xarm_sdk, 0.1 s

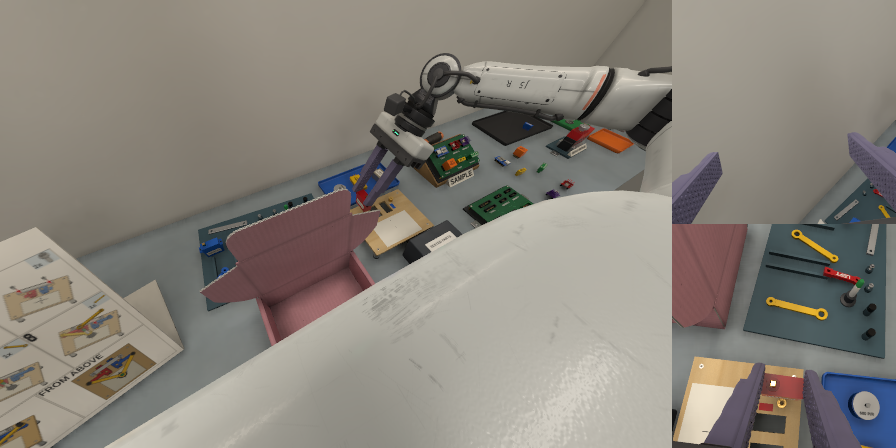R 418 -281 119, 3 50 -87, 100 -5 0, 39. L 407 295 513, 77 -58 -28, -63 -77 -13, 128. Base. Head -30 54. Camera 133 -37 510, 50 -30 -81, -51 -86 0
right.set_servo_cartesian([417.8, -281.3, 119.1, 179.9, -30.0, 87.3])
right.set_gripper_position(258)
left.set_servo_cartesian([406.5, 295.4, 513.3, -154.8, -72.0, -63.2])
left.set_gripper_position(850)
base.move(0.0, 0.0, 0.0)
head.move(-30.4, 54.2)

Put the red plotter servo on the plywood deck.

right.set_servo_cartesian([411.8, -313.5, 105.2, 180.2, -29.5, 88.2])
right.set_gripper_position(3)
left.set_servo_cartesian([406.5, 295.4, 513.4, -154.8, -72.0, -63.2])
base.move(-0.2, 0.0, 0.0)
